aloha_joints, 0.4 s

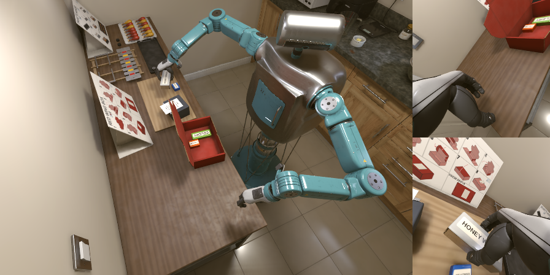R joints 110 85 -118 102 56 -55 60, 471 -527 1009, 0 0 -100, 87 -50 0, 52, tips 15 13 124, 21 80 126, 4 80 125. L joints 53 71 -42 108 78 -73 5, 463 361 1048, -13 6 -99, -90 42 14, 50, tips 15 -15 124, 21 -80 125, 4 -79 125. Torso joints 365. Base. Camera 746 509 1897, -26 -50 -83, -88 48 -1
[0.929, 1.247, -0.727, 1.883, 1.367, -1.266, 0.089, 0.52, 0.015, -0.015, 0.124, 0.021, -0.080, 0.125, 0.004, -0.079, 0.125, 1.921, 1.477, -2.054, 1.775, 0.984, -0.960, 1.053, 0.54, 0.015, 0.013, 0.124, 0.021, 0.080, 0.126, 0.004, 0.080, 0.125, 0.365, 0.000, 0.000, 0.000]

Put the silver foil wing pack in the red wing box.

[0.929, 1.247, -0.728, 1.883, 1.365, -1.266, 0.090, 0.53, 0.015, -0.014, 0.125, 0.021, -0.080, 0.126, 0.004, -0.079, 0.125, 1.891, 1.507, -2.011, 1.978, 0.973, -0.955, 0.974, 0.39, 0.016, 0.023, 0.124, 0.021, 0.072, 0.125, 0.004, 0.077, 0.124, 0.365, 0.000, 0.000, 0.000]
